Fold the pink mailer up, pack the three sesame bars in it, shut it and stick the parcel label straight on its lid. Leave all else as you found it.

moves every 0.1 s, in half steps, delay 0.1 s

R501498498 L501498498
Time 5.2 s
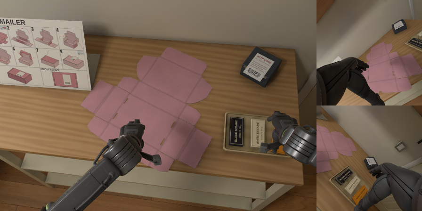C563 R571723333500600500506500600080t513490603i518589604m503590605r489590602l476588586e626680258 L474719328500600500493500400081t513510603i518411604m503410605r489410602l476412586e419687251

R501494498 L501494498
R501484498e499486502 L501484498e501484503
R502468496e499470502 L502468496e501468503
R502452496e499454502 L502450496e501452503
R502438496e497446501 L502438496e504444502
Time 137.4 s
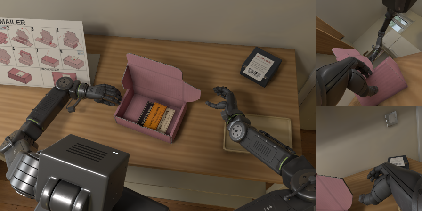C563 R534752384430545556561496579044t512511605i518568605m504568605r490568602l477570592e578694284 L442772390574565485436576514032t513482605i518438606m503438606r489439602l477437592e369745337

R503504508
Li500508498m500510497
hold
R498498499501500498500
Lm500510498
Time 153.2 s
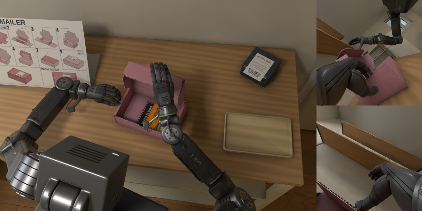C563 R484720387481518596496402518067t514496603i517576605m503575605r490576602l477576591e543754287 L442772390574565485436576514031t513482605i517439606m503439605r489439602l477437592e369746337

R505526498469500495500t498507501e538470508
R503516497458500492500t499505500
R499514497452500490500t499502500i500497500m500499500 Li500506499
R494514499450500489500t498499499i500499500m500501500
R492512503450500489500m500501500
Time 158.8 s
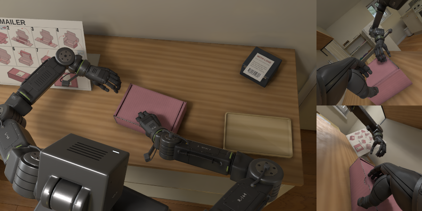C563 R471771363480593531449463578057t512505604i518574605m503574605r490575602l477572592e560726300 L441757396539591486414542530035t513484604i518437606m504437605r489436602l477435592e364726351

R587420466535540515500t500512500i500487500m500488500r500488500e551530398 L541494516513498536500e530468541
R625428459540548518500t500511500i500488500m500488500r500488500l500493499e558532362 L545492517515498539500e537466545
R646448470542554514500t500509500i500495500m500495500r500495500l500497500e552526357 L544492519515498541500e543464547
R652468492537556510500t500503500i500496500m500495500r500494500l500496500e534520377 L540492518515498539500e546466544
R647486527531556503500t500503500m500497500l500496500e517514420 L529494515512498527500e534476532
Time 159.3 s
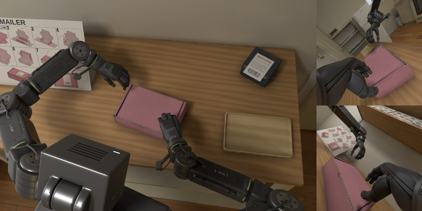C563 R496757358487579560482438576024t512522605i518558605m503559605r490559602l477561592e571732274 L449756401511599495406512532035t513484604i518437606m504437605r489436602l477435592e372718360

R645498557527554499500t501509498i499494499m500497499e505512459
R644506576524554495500t500501500i500499500m500499500l500499500e494514489
R642510584522554494500t501511497i500495499m500497499l500499500e487518510
R641510588522556494500t500497501i500502501m500500501e480522526 L499498497500500500500
R640512589519556495500e472526540
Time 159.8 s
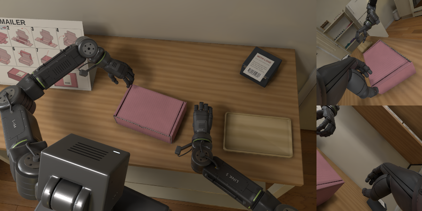C563 R524757372511568572506427568013t513528603i518553605m503555605r490556602l477558592e571734270 L451756402505600498405506532035t513484604i518437606m504437605r489436602l477435592e374717362

R640510589519556495500e467524551
R641512592519556495500i500501500e460524561
R644516596522556494500e449522576 L499500497
R642524599520552494500e437520590
R624542596521540492500e427516597
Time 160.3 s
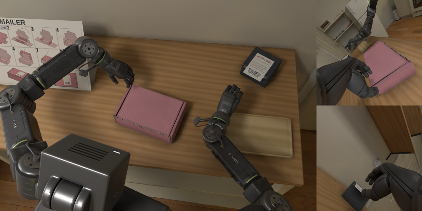C563 R554760392542557571527418550019t513524605i518555605m503556606r490556602l477557592e564739280 L451756402505600498405506532035t513484604i518437606m504437605r489436602l477435592e374717362

R598556584520526489500
R559548554515512491500
hold
hold
hold
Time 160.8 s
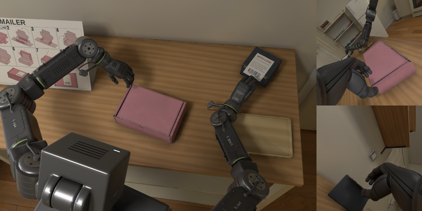C563 R571768406555547569529412537019t513524605i518555605m503556606r490556602l477557592e551741296 L451756403505600498405506532035t513484604i518437606m504437605r489436602l477435592e374717362

R501500498
hold
hold
hold
hold
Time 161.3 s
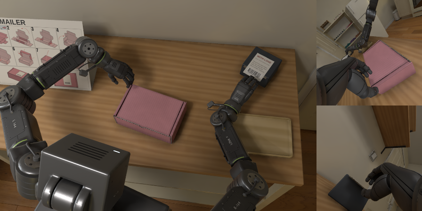C563 R571768406555547569529412537019t513524605i518555605m503556606r490556602l477557592e551741297 L451756402505600498405506532035t513484604i518437606m504437605r489436602l477435592e374717362

hold
R500496496 L500496496
R500496496
hold
hold
R502498496
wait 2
R515504515
R529508534
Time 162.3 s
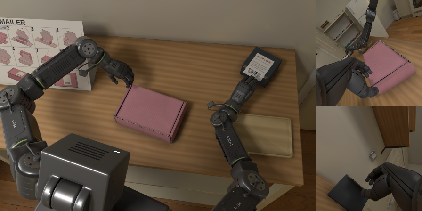C563 R571768406555547569529412537019t513524605i518555605m503556606r490556602l477557592e551741296 L451756402505600498405506532035t513484604i518437606m504437605r489436602l477435592e374717362

R538508547
R538504547
R526500531
R513498515
hold
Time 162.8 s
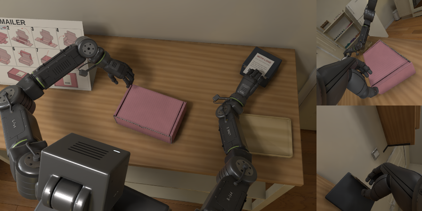C563 R578770415555547569529412537019t513524605i518555605m503556606r490556602l477557592e542737307 L451756402505600498405506532035t513484604i518437606m504437605r489436602l477435592e374717362

Rt500503500i500497500m500497500r500497500l500497500
Rt500505500i500495500m500494500r500494500l500495500
Rt500505500i500495500l500495500
Rt500505500i500494500m500494500r500494500l500495500
Rt500505500i500494500m500494500r500494500l500495500
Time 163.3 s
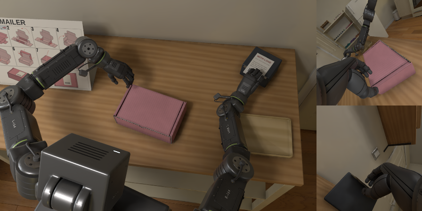C563 R578770415555547569529412537011t513527605i518551605m503551606r490551602l477553592e541737308 L451756402505600498405506532035t513484604i518437606m504437605r489436602l477435592e374717362

Rt500505500i500494500m500494500r500494500l500495500
Rt500505500i500494500m500494500r500494500l500494500
Rt500505499m500499499l500495500
Ri500497498m500497498r500494499l500493500
Rt501511495i499494497m501495497r500497499
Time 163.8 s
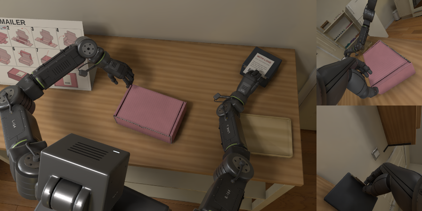C563 R578770415555547569529412537001t513532605i518545606m503546607r490544603l477545592e541737308 L451756402505600498405506532035t513484604i518437606m504437605r489436602l477435592e374717362

Rt502517493i499491495m501493497r501496498
Rt502518492i499491495r501496498
hold
Rt501515493
Rt501515494
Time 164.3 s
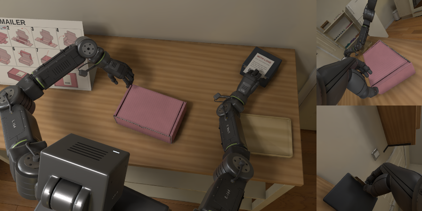C563 R578769415555546569529411536000t513534604i517544605m504545606r489543603l477540592e541737308 L451756402505600498405506532035t513484604i518437606m504437605r489436602l477435592e374717362

hold
hold
R497488492
R495474487
R490462483
R484450476
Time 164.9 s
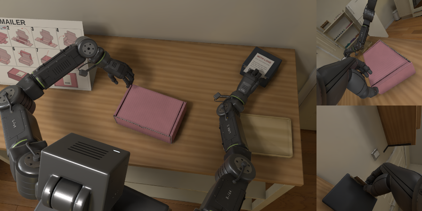C563 R578768415555547569529412537000t513535604i517544605m504544605r490542602l477540592e546738305 L451756403505600498405506532035t513484604i518437606m504437605r489436602l477435592e374717362

R476418465e560492452
R467390455e571484443
R446388444500498500500e565486441
R422406438501496498500e547494448
R386440437501492498500e520510463
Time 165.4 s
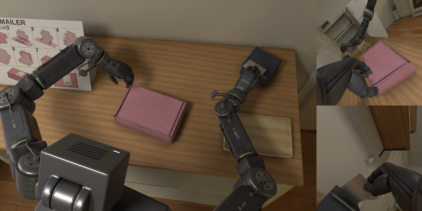C563 R570749406555547569529412537000t513536604i517544605m504543605r490539601l477540592e559736293 L451756402505600498405506532035t513484604i518437606m504437605r489436602l477435592e374717362

R356466439501490498500
R339486445500488500500e463556484
R335496448502486501500e432582481
R336500450502486501500e402602475
R341498450503488499500e383602473
